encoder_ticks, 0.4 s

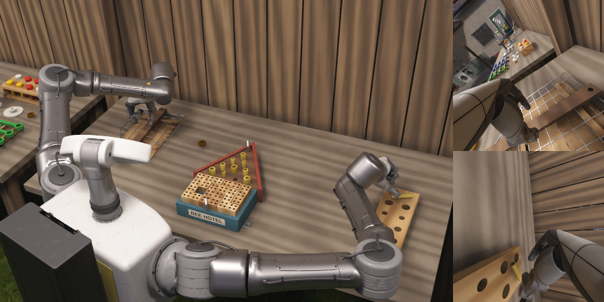R joints 66 71 -68 101 40 -51 11, 782 -398 71, 42 -52 -74, 78 63 0, 15, tips 16 29 122, 18 73 123, 7 47 80, -11 43 71. L joints 94 74 -97 101 86 -106 151, 614 483 70, 0 0 -100, 33 -94 0, 25, tips 14 -22 134, 17 -79 136, 6 -47 80, -11 -44 71. Torso joints 583. Base. Camera -511 -834 1188, 62 51 -60, 61 -79 -4
2793,2859,1275,3196,2508,1470,2171,15,16,29,122,18,73,123,7,47,80,-11,43,71,3112,2894,942,3198,3026,839,3763,25,14,-22,134,17,-79,136,6,-47,80,-11,-44,71,583,0,0,2048

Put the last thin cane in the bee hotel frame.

2771,2852,1273,3180,2491,1498,2168,15,16,29,122,17,73,123,7,47,80,-11,43,71,3112,2894,942,3198,3026,839,3763,26,14,-22,135,17,-80,136,6,-47,80,-11,-44,71,583,0,0,2048
